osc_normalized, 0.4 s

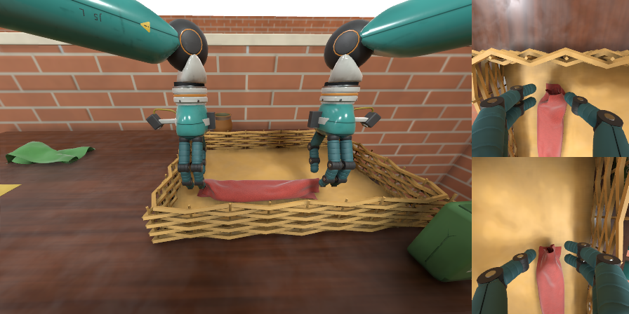R 488 -190 61, -13 -1 -99, -99 -2 13, 43, tips 0 -31 145, 12 29 147, -12 30 147. L 482 81 61, -12 0 -99, 99 1 -12, 44, tips 0 31 146, 12 -30 147, -12 -30 147. Base. Head 0 29. Camera 199 0 260, 88 0 -48, 0 -100 0

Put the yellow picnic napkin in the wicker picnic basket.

[-0.023, 0.005, 0.302, 0.012, -0.120, 0.001, 0.30, 0.000, 0.000, 0.000, 0.000, 0.000, 0.000, 0.000, 0.000, 0.000, -0.021, -0.005, 0.301, 0.000, -0.119, 0.001, 0.29, 0.000, 0.000, 0.000, 0.000, 0.000, 0.000, 0.000, 0.000, 0.000, 0.000, 0.000, 0.000, 0.000, 0.000]
